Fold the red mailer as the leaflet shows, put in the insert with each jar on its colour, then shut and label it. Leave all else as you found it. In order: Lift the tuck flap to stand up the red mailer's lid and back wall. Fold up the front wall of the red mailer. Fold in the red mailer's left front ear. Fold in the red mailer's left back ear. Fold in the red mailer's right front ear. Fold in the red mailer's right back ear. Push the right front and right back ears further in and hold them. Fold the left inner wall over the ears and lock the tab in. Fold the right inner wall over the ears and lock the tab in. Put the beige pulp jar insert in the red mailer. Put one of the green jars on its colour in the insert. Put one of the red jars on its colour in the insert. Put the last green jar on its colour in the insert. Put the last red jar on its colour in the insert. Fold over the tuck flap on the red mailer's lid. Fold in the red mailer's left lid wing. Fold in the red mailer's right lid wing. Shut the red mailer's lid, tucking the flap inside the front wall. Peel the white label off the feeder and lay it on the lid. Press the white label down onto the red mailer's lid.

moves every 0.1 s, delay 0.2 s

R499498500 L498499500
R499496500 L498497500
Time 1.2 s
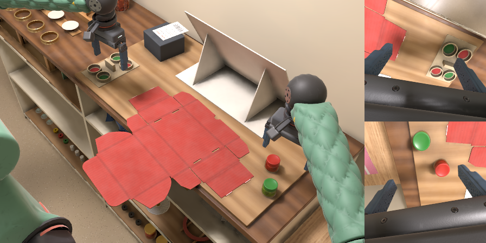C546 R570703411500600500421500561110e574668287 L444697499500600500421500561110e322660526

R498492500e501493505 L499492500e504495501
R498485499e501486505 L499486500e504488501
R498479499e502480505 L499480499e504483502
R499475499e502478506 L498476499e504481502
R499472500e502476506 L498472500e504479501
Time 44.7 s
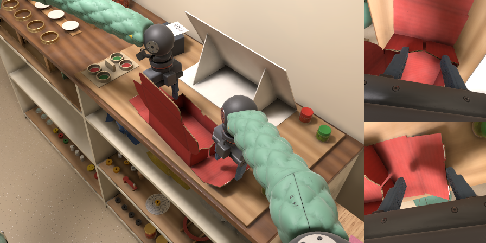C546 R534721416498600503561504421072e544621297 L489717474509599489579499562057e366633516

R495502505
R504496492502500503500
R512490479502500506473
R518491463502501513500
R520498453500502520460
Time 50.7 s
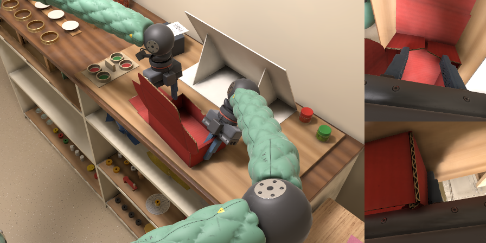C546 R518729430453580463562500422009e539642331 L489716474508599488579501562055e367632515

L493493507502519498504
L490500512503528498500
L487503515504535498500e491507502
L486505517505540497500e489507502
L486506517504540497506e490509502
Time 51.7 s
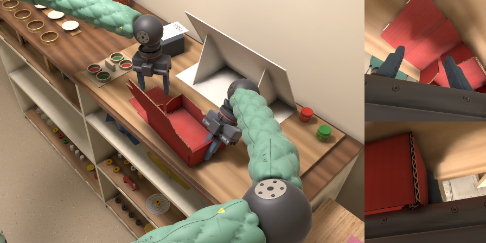C546 R518729430453580463562500422009e540643331 L478717487505600493593493465070e355636517

L491513511503527500500
L495506506501515500500
hold
hold
hold
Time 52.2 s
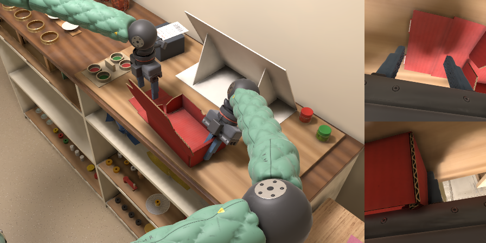C546 R518729430453580463562500422009e540642331 L473724494503600495562494422070e350641518

R497511495
R497508495
R496504495
R496502495495500505504
R496502495
hold
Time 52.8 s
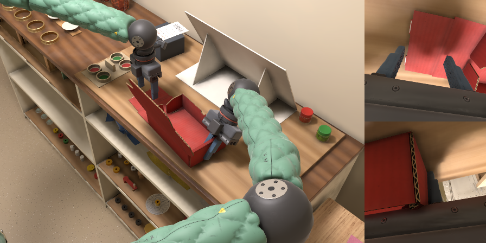C546 R518729430453580463562500422009e540642330 L473724494503600495562494422070e349642518

R496503495497500503500
R496504495
R497506495
R497509495
R497511495
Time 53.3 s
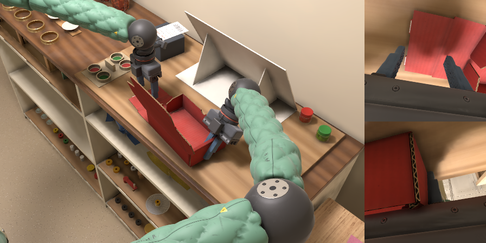C546 R518728430452579462562500421009e540642330 L473724494503600495562494422070e349641518

R497513495
hold
hold
hold
hold
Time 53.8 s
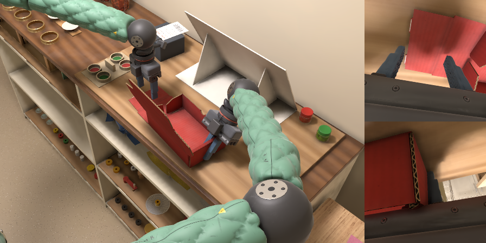C546 R518729430453580463562500421009e540642330 L473724494503600495562494422070e349641518

hold
R497514495
R497516496
hold
hold
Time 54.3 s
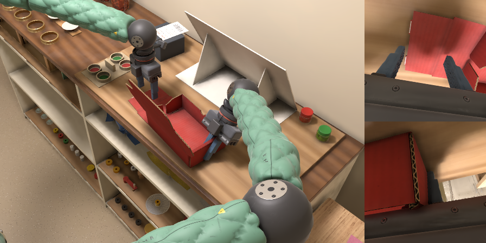C546 R518729430454581463562500422009e540642330 L473724494503600495562494422070e350641518

hold
R497517495
R496519495
hold
R496519495
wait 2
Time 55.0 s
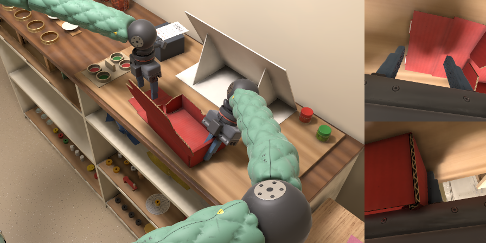C546 R518729430454581464562500422009e540643331 L473724494503600495562494422070e350641518

R496519495495500506510
R496519495495500506506
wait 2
R496515494e496515515
R496508494e496513513 Le504497500
R496502494e498513511
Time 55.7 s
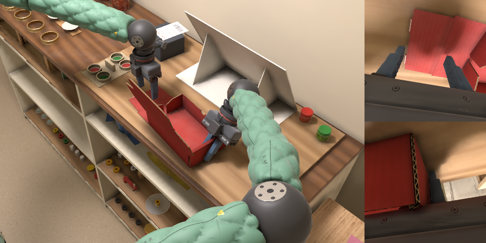C546 R518729430454581465562501421015e540643330 L473724494503600495562494422070e350642518

R495496494e498510509
R495494495
R496496496496500504500
hold
hold
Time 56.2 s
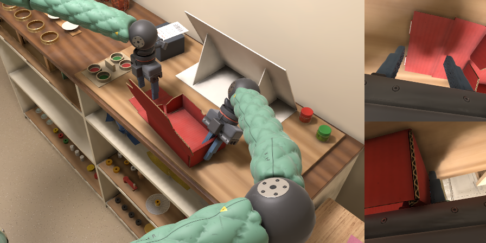C546 R518728430451579462562500421015e540641330 L473725495503600495562494422070e349640518

hold
R499501497
hold
hold
hold
R499501498500501501492
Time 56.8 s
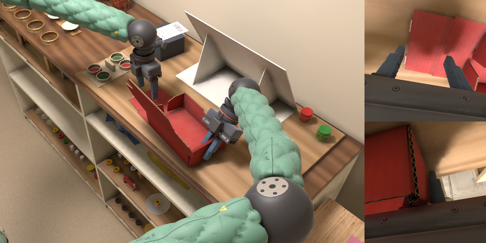C546 R517727429450577461562500421015e540642331 L473724494503600495562494422070e349640518

hold
R499501497499500500500
hold
R499503498
R499506498
R499509498
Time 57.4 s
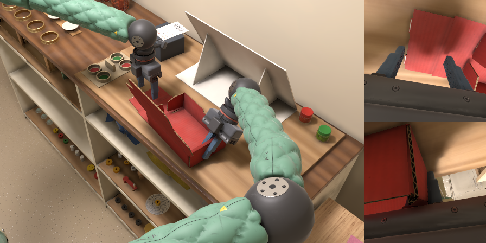C546 R517727429450577461561500421009e540642331 L473724494503600495562494422070e349640517

R499513498
R499515497
R499517497
R499518497
hold
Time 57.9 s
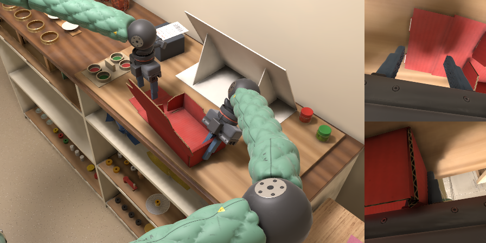C546 R517728430451578462561500421009e540642331 L473724494503600495562494422070e349640518

hold
hold
R497514496
hold
hold
